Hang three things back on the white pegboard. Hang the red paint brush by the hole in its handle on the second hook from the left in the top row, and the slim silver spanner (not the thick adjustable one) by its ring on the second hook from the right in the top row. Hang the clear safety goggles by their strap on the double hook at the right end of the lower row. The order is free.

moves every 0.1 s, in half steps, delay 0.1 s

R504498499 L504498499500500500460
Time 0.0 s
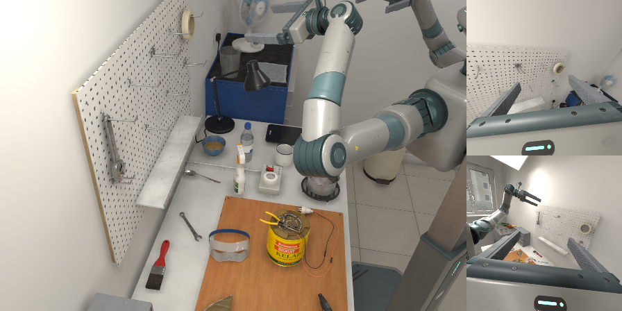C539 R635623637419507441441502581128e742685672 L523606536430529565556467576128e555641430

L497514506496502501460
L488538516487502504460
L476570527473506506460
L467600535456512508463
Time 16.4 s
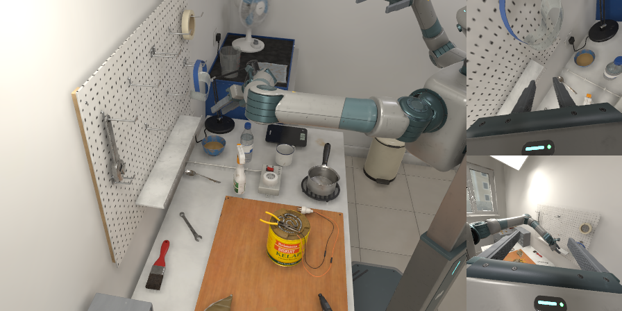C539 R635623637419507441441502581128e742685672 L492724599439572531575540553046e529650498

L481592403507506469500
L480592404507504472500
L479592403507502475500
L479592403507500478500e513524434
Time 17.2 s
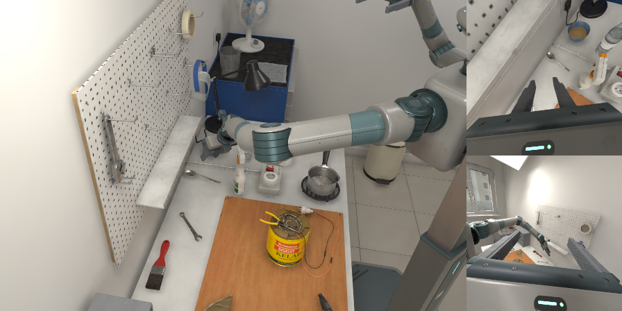C539 R635623637419507441441502581128e742684672 L484758566466585540585510552046e533662467

L473596411505498485500
L471596412505498487500
L468596415
L467596419
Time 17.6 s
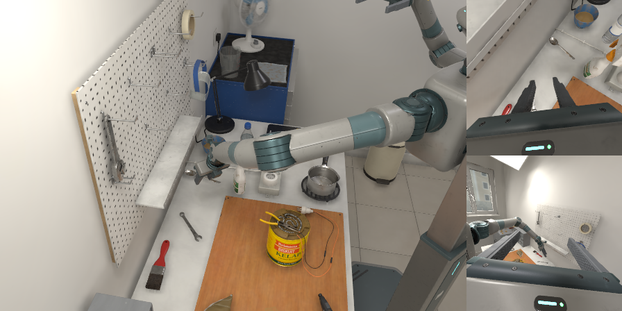C539 R635623637419507441441502581128e742685672 L479775551473586543585500552046e534666463

L466596428
L466592436
L465594448e500568533
L464596457e501580543
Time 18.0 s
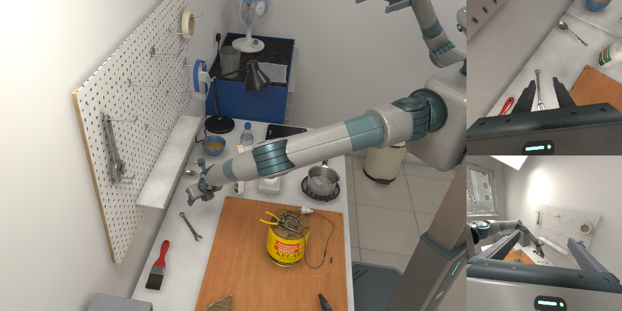C539 R635623637419507441441502581128e742685672 L472792539474587543585500552046e534673465

L464594479e503590554
L469590499
L478576515
L487560518
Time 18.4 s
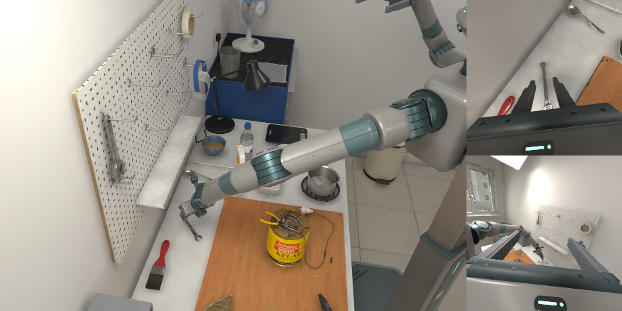C539 R635623637419507441441502581128e742685672 L466809536474587543585499552046e535688473

L494538514
L497522508
L498510504
L500504503
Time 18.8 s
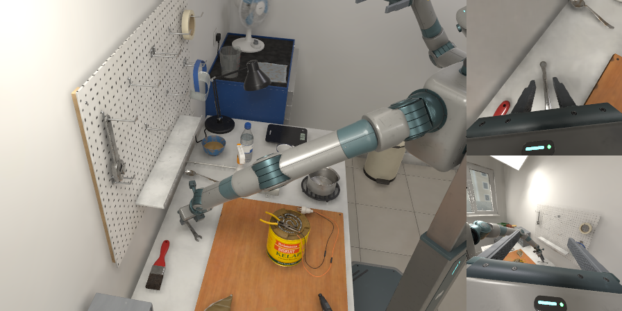C539 R635623637419507441441502581128e742685672 L464816538474586543585500553046e537698479

hold
hold
hold
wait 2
L503494500
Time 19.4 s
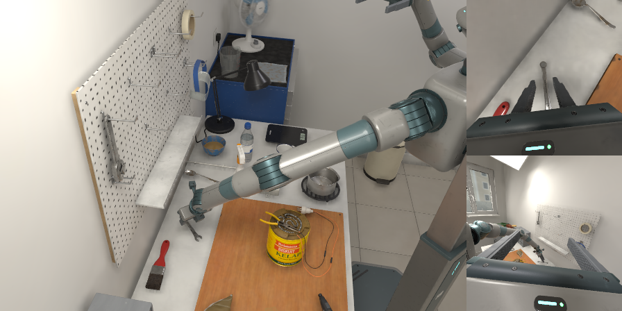C539 R635623637419507441441502581128e742685672 L464817538474586543585500553046e537699481

L503494503
hold
hold
hold
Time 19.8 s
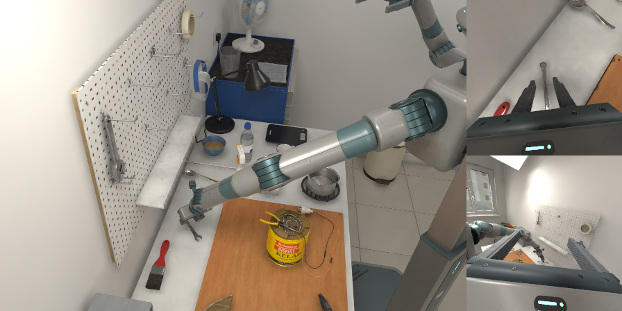C539 R635623637419507441441502581128e742685672 L464816539474586543585500553046e537699481

L503498500
L503506503
L504518504
L504526507
L504528507
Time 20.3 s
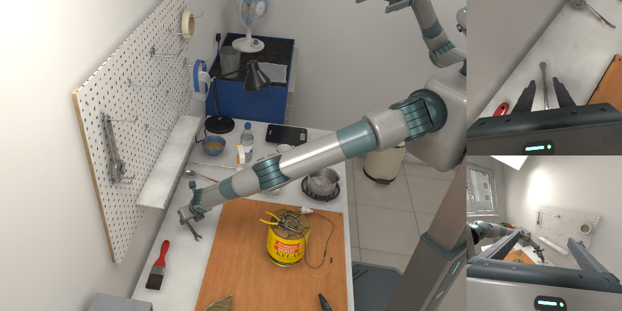C539 R635623637419507441441502581128e742685672 L464818539474586543585500552046e537700482

L503518506499500501500
hold
L503500500
hold
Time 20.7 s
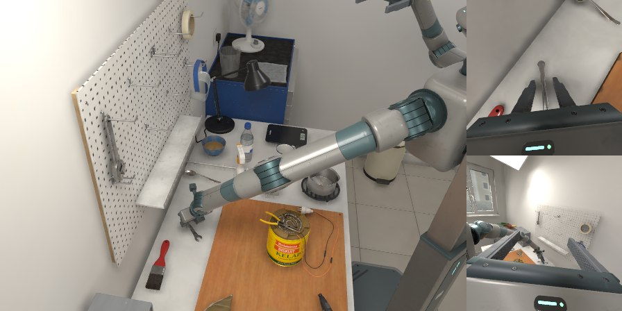C539 R635623637419507441441502581128e742685672 L464822540474587543585500552046e539705485

hold
hold
L503496500500500500460
L504496499500500500460
L504496499500500500465
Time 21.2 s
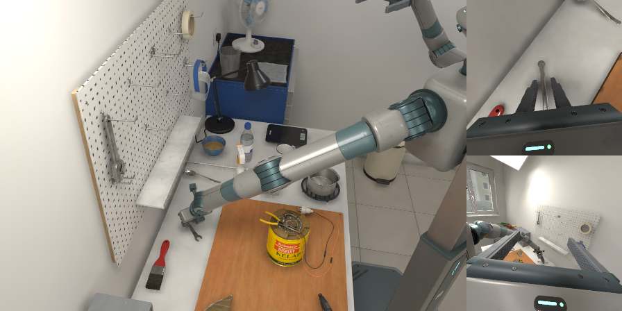C539 R635623637419507441441502581128e742685672 L464822540474587542585500552020e539705485

hold
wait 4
L506482500
L511466500
L528444501504502504500
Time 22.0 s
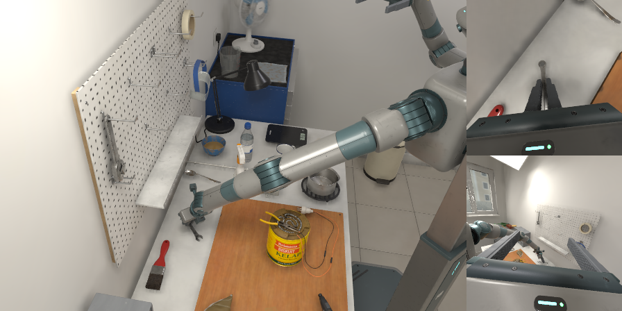C539 R635623637419507441441502581128e742685672 L465822540474587542585500552012e538704484

L548430505508504509500
L563412515513506518500
L571394530519506523500
L570380541523504528500e491400449
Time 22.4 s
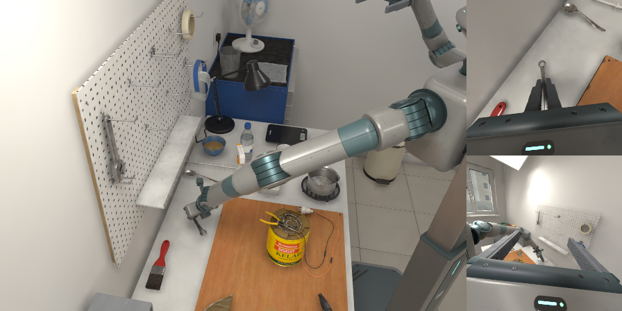C539 R635623637419507441441502581128e742685672 L470811541470584546586503551012e535690475

L566374548524500529500e499420449
L557372548521496529500e509444442
L549370545519492529500e515464440
L542368543514488527500e516474447
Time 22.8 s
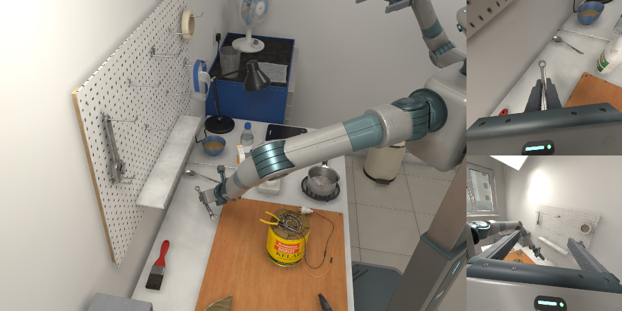C539 R635623637419507441441502581128e742685672 L481791549456570556585512552012e535675465

L536366543513486526500e511474462
L531364542512482522500e508478476
L526364544510480520500
L522364542511478517500
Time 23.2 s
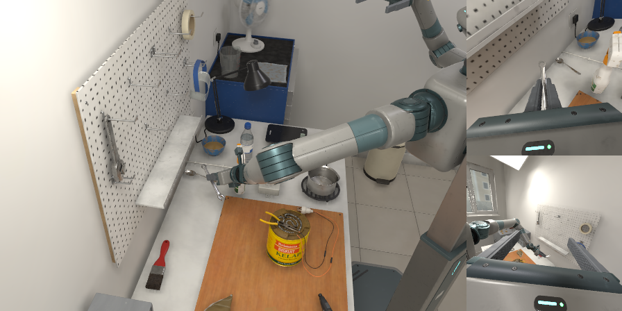C539 R635623637419507441441502581128e742685672 L487768556441558557578520560012e537670457

L519362542509478516500
L518364540509478513500
L515362540509476513500
L514364542509476510500
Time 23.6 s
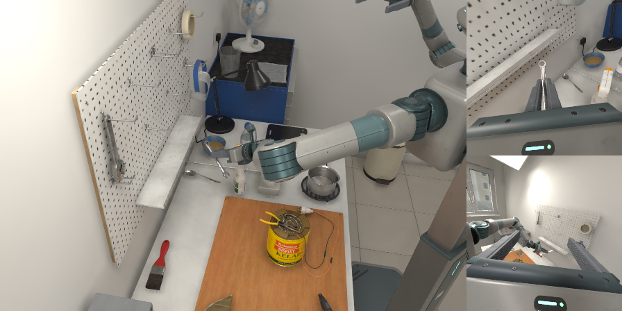C539 R635623637419507441441502581128e742685672 L490744564429549551567523571012e537667456

L514364542509476510500e478478547
L512364543510478507500
L511362542510478507500
L511362542511478506500
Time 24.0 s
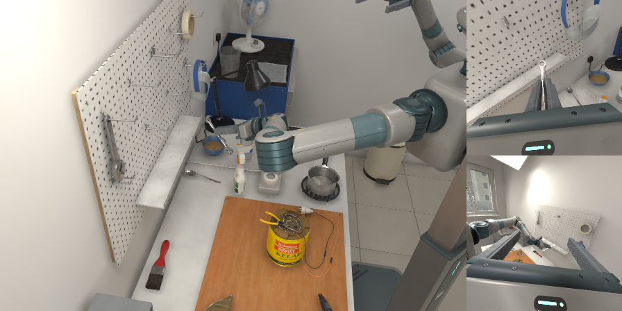C539 R635623637419507441441502581128e742685672 L492721571420542543555522581012e535664462

L510362540511480506500
L510362540513480505500
L511362539511480503500e484454577
L510362537511480503500e487446580
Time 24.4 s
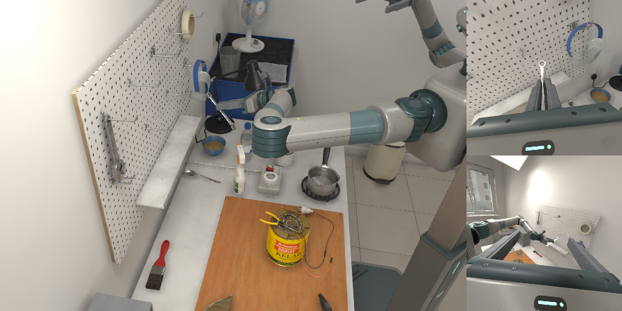C539 R635623637419507441441502581128e742685672 L493698578414537535544518588012e531659472

L507362537513480502500e491440582
L503364536514480503500e495436578
L500362535515480502500e498438575
L493364531515480502500e503442574
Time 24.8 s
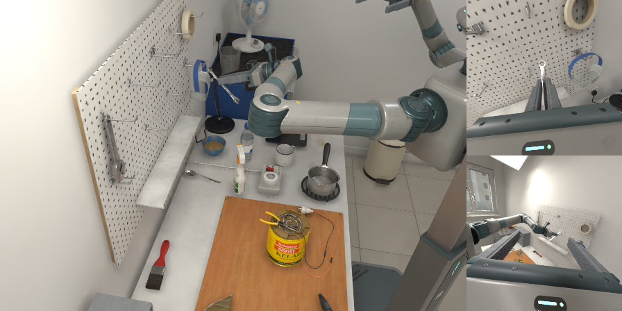C539 R635623637419507441441502581128e742685672 L494675585410534527533512594012e530649485

L485370530516480499500e506444571
L476392524513482499500e506452557
L471416519511486500500
L473446509508490500500
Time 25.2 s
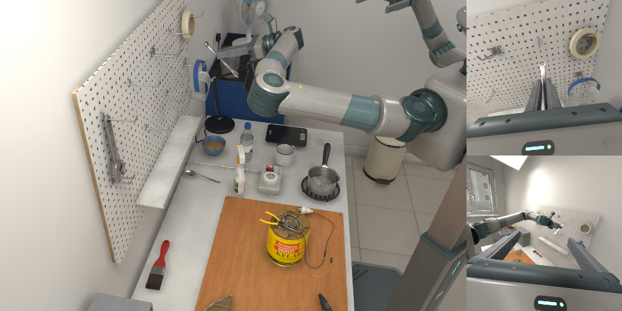C539 R635623637419507441441502581128e742685672 L491653590407532519521503598012e530639496

L479468503
L487482501
L494490500501498501500
hold
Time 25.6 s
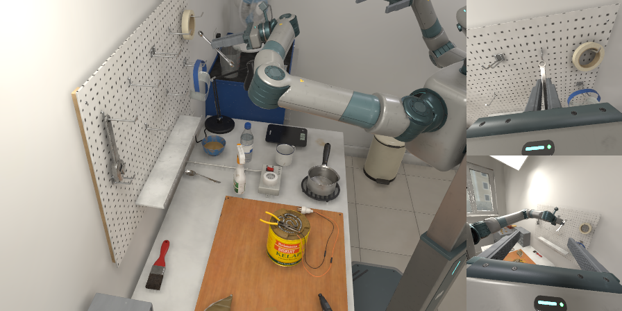C539 R635623637419507441441502581128e742684672 L487646592407532516517500599012e531636498

L501496499
hold
hold
hold
